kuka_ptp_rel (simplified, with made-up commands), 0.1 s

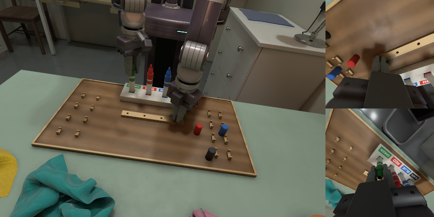R joints -18 19 31 106 -1 24 148, 377 -85 127, -1 -1 -100, -78 62 0, 21. L joints -11 42 32 76 1 30 -24, 486 103 45, 0 -1 -100, -56 -83 1, 5. Torso joints 717. Base. Camera 941 51 465, -75 -1 -66, -12 99 12

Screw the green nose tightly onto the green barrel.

R: PTP_REL {A1 0.20, A2 -0.01, A3 0.05, A4 -0.06, A5 0.31, A6 -0.02, A7 5.39}
R: GRIP(0.3)
L: GRIP(0.0)
